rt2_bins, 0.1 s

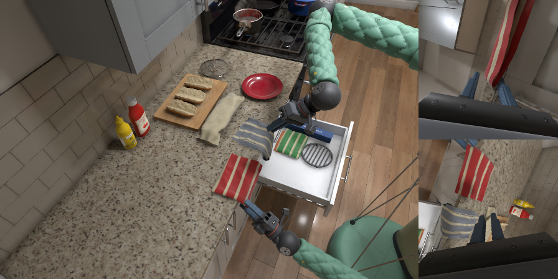R 687 -138 640, 71 0 -71, 66 35 66, 13. L 779 49 422, 74 -52 42, 35 -24 -91, 40. Base. Camera 805 517 1366, 11 -64 -76, -99 -7 -8

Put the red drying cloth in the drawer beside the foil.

0 128 128 128 128 128 128 225 130 128 129 130 133 128 214 128 128 128
